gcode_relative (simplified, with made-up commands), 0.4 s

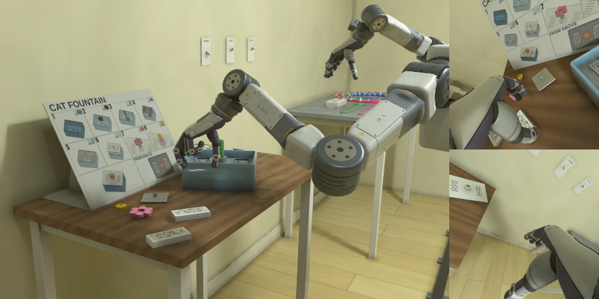R 530 -137 299, 0 0 -100, 100 0 0, 96, tips 15 -12 123, 21 106 124, 4 106 125, -13 107 122, -28 104 102. L 473 577 120, 1 -1 -100, -70 -71 0, 61, tips 15 -9 125, 24 -85 125, 6 -85 125, -10 -41 66, -22 -39 59. Base. Camera -389 1300 434, 71 -67 -24, -68 -73 0

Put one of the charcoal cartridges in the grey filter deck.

T2 G91 G1 X-25.2 Y40.2 Z-28.2 A0.2 B0.1 C15.4 S61.6
